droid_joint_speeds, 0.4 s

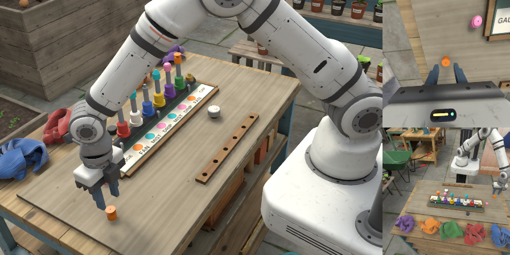R joints -45 41 98 0 41 39, 455 397 79, -1 0 -100, 11 -99 0, 37. Torso joints 537. Base. Camera -104 746 752, 51 -61 -61, -78 -62 -4

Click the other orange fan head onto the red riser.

[-0.01, 0.04, 0.01, -0.01, -0.07, 0.00, 0.67, 0.000, 0.000, 0.000, 0.000]
